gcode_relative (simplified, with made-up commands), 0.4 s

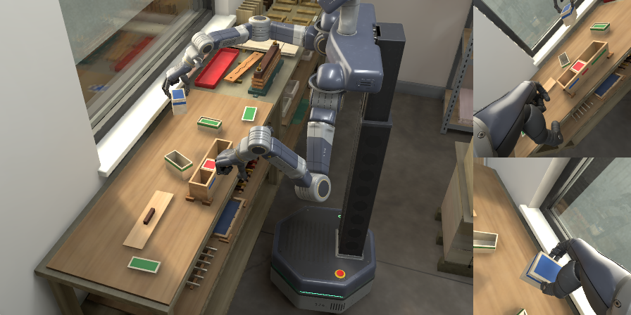R 668 -10 1043, 2 0 -100, 94 34 2, 51, tips 14 13 124, 23 78 125, 6 78 125, -10 43 56, -22 42 51. L 372 431 1030, 0 0 -100, -91 42 0, 29, tips 16 -16 107, 16 -77 107, 6 -44 74, -10 -40 66, -21 -39 60. Base. Camera 148 1610 2117, 13 -75 -64, -99 -16 -2

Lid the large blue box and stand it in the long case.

T1 G91 G1 X-50.1 Y53.4 Z34.6 A0.0 B0.5 C-1.7 S35.6
T2 G91 G1 X0.0 Y0.0 Z0.0 A0.0 B0.0 C0.0 S29.0
